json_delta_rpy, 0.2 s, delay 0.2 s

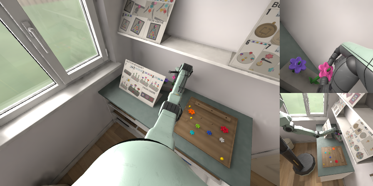R 828 -337 971, 11 -3 -99, 96 -26 11, 22, tips 23 28 128, 23 84 130, 8 54 76, -13 51 68. Base. Camera 107 -1 1618, 64 0 -77, 0 -100 0

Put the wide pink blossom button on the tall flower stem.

{"arm": {"position": {"x": -0.1, "y": 0.0, "z": 0.3}, "grip": 0.18, "thumb": {"thumb_x": -0.2, "thumb_y": -4.4, "thumb_z": 1.4}, "index": {"index_x": -1.0, "index_y": 5.5, "index_z": 1.5}, "ring": {"ring_x": 0.0, "ring_y": 1.0, "ring_z": 0.1}}}
